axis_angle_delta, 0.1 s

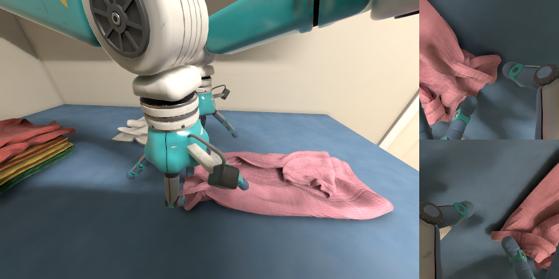R 510 46 51, 0 0 -100, -100 6 0, 44, tips 0 -29 123, 96 0 109, 0 29 123, -96 0 109. L 329 54 62, 10 0 -99, -99 7 -10, 41, tips 0 28 123, 96 0 108, 0 -27 123, -96 0 109. Base. Head 3 32. Camera 167 5 254, 85 4 -52, 5 -100 0

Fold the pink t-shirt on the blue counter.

right position: -0.7 0.2 -0.4; rotation: -0.05 1.00 0.00 1.1; gripper: 4.4; thumb: 0.0 0.0 0.0; index: 0.0 0.0 0.0; middle: 0.0 0.0 0.0; ring: -0.1 0.0 -0.1
left position: 0.0 0.0 -0.2; gripper: 4.2; thumb: 0.0 0.0 0.0; index: 0.1 0.0 0.0; middle: 0.0 0.0 0.0; ring: 0.0 0.0 0.0
head: -0.1 0.0
